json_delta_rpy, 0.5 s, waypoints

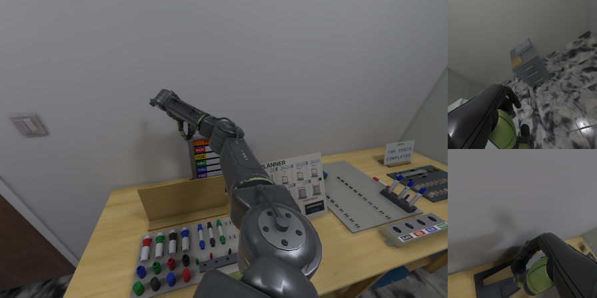R 502 -656 326, 0 -1 -100, -14 -99 1, 21, tips 13 28 124, 24 63 125, 6 65 125, -10 41 57, -22 41 51. L 521 566 350, -2 -3 -100, -66 -75 4, 19, tips 17 -23 106, 17 -71 108, 6 -44 74, -10 -40 66, -21 -39 60. Base. Head -66 31. Camera 59 -82 678, 34 -78 -52, -92 -40 0

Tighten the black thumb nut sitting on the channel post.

{"right": {"position": {"x": -1.0, "y": 1.0, "z": -0.4}, "rotation": {"roll": 0.3, "pitch": 0.3, "yaw": -9.4}, "grip": 0.06, "thumb": {"thumb_x": 4.5, "thumb_y": 9.4, "thumb_z": -2.2}, "index": {"index_x": -1.4, "index_y": -4.7, "index_z": -0.9}, "middle": {"middle_x": -0.4, "middle_y": -3.9, "middle_z": -1.4}, "ring": {"ring_x": 0.0, "ring_y": 1.9, "ring_z": -1.4}, "little": {"little_x": 0.3, "little_y": 0.1, "little_z": -0.4}}, "left": {"position": {"x": -0.2, "y": -0.2, "z": 0.7}, "rotation": {"roll": 0.4, "pitch": 0.1, "yaw": -0.4}, "grip": 0.21, "thumb": {"thumb_x": 0.0, "thumb_y": -0.1, "thumb_z": -0.1}, "index": {"index_x": 0.0, "index_y": 0.0, "index_z": -0.1}, "middle": {"middle_x": 0.0, "middle_y": 0.0, "middle_z": -0.7}, "ring": {"ring_x": -0.1, "ring_y": -1.0, "ring_z": -1.4}, "little": {"little_x": 0.2, "little_y": 0.0, "little_z": 0.1}}, "base": {"forward": 0.0, "left": 0.1, "turn_left": 0.0}, "head": {"pan": 0.1, "tilt": 0.0}}
